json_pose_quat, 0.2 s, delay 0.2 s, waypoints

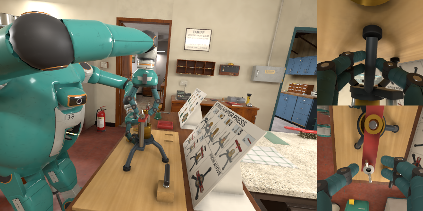R 468 -84 251, 0 1 -100, 99 16 1, 34, tips 0 -26 145, 12 25 146, -12 25 147. L 423 51 62, 38 -65 -66, 86 51 -1, 12, tips 0 16 144, 12 -14 146, -12 -14 145. Base. Camera 563 -615 395, -8 97 -22, 99 9 7
{"right": {"position": [0.468, -0.084, 0.251], "rotation": [0.003, -0.648, -0.762, -0.007], "gripper": 0.034, "thumb": [0.000, -0.026, 0.145], "index": [0.012, 0.025, 0.146], "middle": [-0.012, 0.025, 0.147]}, "left": {"position": [0.423, 0.051, 0.062], "rotation": [0.354, 0.448, 0.794, -0.206], "gripper": 0.012, "thumb": [0.000, 0.016, 0.144], "index": [0.012, -0.014, 0.146], "middle": [-0.012, -0.014, 0.145]}, "base": [0.000, 0.000, 0.000]}

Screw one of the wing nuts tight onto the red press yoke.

{"right": {"position": [0.502, -0.067, 0.252], "thumb": [0.000, -0.027, 0.145]}, "left": {"rotation": [0.353, 0.455, 0.791, -0.207], "gripper": 0.000, "thumb": [0.000, 0.000, 0.137], "index": [0.012, -0.001, 0.141], "middle": [-0.012, -0.003, 0.141]}}
